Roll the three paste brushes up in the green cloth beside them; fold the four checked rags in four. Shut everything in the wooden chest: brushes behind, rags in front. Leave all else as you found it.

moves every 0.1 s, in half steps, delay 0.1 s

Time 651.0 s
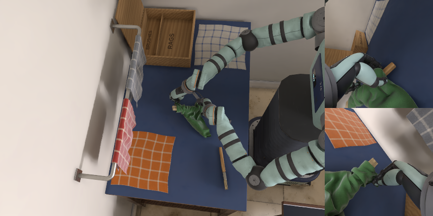C566 R489823398500600500400500495000t509538605i518535603m505548609e570780447 L517832388466594499503500400024t513479604i518442605m503442605e565791301

hold
hold
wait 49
L504494499t500504500i500496500m500496500
L504490499t500506500i500494500m500494500
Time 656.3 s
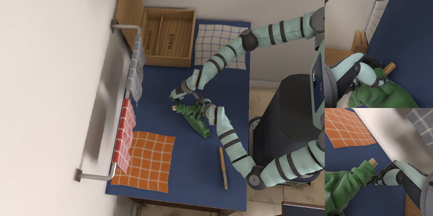C566 R489823398500600500400500495000t509538605i518535603m505548609e570780447 L517832388466594499503500400026t513480604i518441605m503441605e565791301

L504490501i500495500
L504490501
L504490501
hold
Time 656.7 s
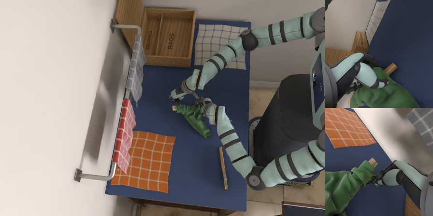C566 R489823398500600500400500495000t509538605i518535603m505548609e570780447 L518830388466594499503500400036t513485604i518437605m503436605e565790301

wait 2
L504498499
L508498499
L510500501
L512502502
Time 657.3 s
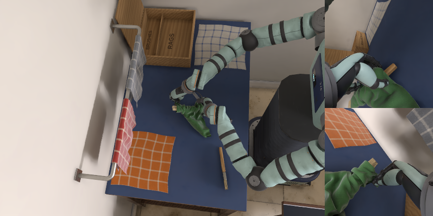C566 R489823398500600500400500495000t509538605i518535603m505548609e570780447 L518830388466594499503500400036t513485604i518436605m503436605e565790301

L514504502
L514504500
L514504500
L512504500
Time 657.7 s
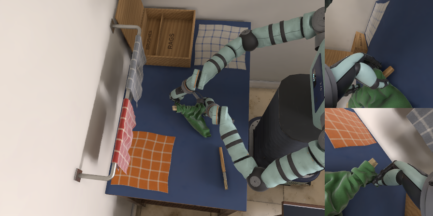C566 R489823398500600500400500495000t509538605i518535603m505548609e570780447 L521832388466594499503500400036t513485604i518436605m503436605e567792300

L510506501
L508508501
L506506501
L504502499
